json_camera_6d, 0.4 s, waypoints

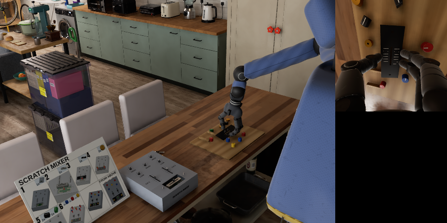R 351 103 2102, -10 82 56, 72 45 -52, 46, tips 0 -35 177, 15 33 178, -15 34 178. Base. Camera 1087, -5 -89 -45
{"arm": {"position": [0.351, 0.103, 2.102], "rotation": [0.685, -0.353, 0.638, 0.721, 0.452, -0.525], "gripper": 0.046, "thumb": [0.000, -0.035, 0.177], "index": [0.015, 0.033, 0.178], "middle": [-0.015, 0.034, 0.178]}, "base": [0.000, 0.000, 0.000]}

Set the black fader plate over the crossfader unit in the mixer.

{"arm": {"position": [0.351, 0.104, 2.102], "rotation": [0.685, -0.352, 0.638, 0.721, 0.453, -0.524], "gripper": 0.041, "thumb": [0.000, -0.032, 0.177], "index": [0.015, 0.030, 0.178], "middle": [-0.015, 0.030, 0.178]}, "base": [0.000, 0.000, 0.000]}
